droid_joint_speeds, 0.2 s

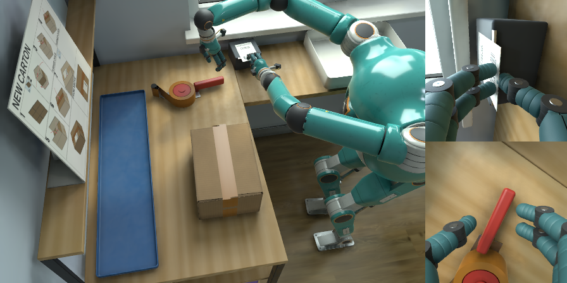R joints 115 71 -85 68 -82 98 73, 588 -379 127, -15 -12 -98, -63 77 0, 42, tips 0 -30 145, 12 29 147, -12 29 146. L joints 119 -4 -100 63 -21 -13 121, 421 -436 78, 17 -94 -31, -5 30 -95, 0, tips 0 9 145, 12 -7 147, -12 -7 147. Torso joints 371. Base. Camera 681 743 1144, -4 -58 -81, -100 10 -2

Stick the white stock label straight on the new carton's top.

[0.00, 0.01, 0.00, 0.01, 0.00, 0.00, 0.00, 0.67, 0.000, 0.000, 0.000, 0.000, 0.000, 0.000, 0.000, 0.000, 0.000, 0.21, 0.01, -0.07, 0.05, 0.22, 0.01, 0.03, 1.00, 0.000, 0.000, 0.000, 0.000, 0.000, 0.000, 0.000, 0.000, 0.000, 0.000, 0.000, 0.000, 0.00]
